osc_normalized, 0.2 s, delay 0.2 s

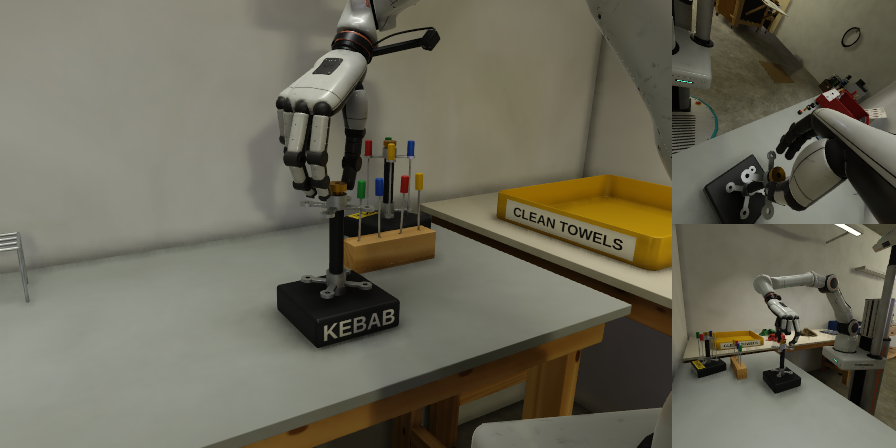R 568 267 233, 0 0 -100, -72 69 0, 52, tips 24 27 178, 34 100 178, 9 100 178, -14 57 94, -30 55 84. Camera -236 371 417, 95 -13 -30, -14 -99 1

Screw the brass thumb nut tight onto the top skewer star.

[0.040, -0.034, 0.004, 0.000, 0.000, 0.000, 0.40, 0.000, 0.000, 0.000, 0.000, -0.017, 0.000, 0.000, -0.017, 0.000, 0.000, 0.000, 0.000, 0.000, 0.000, 0.000]
